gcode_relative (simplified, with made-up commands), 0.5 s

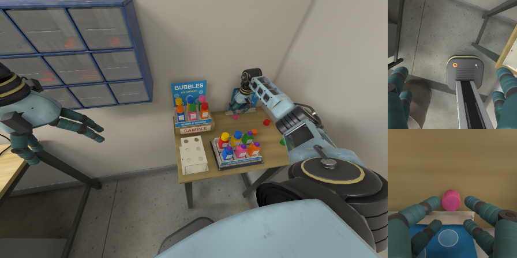R 526 -537 63, 6 -1 -100, 29 96 1, 30, tips 19 -23 131, 19 24 131, -19 23 131, -19 -23 131. L 423 153 316, 0 0 -100, 0 -100 0, 112, tips 19 66 131, 19 -66 131, -19 -66 131, -19 66 131. Base. Camera 124 -37 576, 58 -30 -76, -46 -89 0

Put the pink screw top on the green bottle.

T1 G91 G1 X0.1 Y-0.6 Z-5.5 A0.0 B0.0 C0.0 S25.1
T1 M100 (thumb) 0.0 3.2 -0.4
T1 M100 (index) 0.0 -4.3 -1.3
T1 M100 (middle) 0.0 -5.3 -1.4
T1 M100 (ring) 0.0 4.3 -1.3
T2 G91 G1 X-0.4 Y0.0 Z0.2
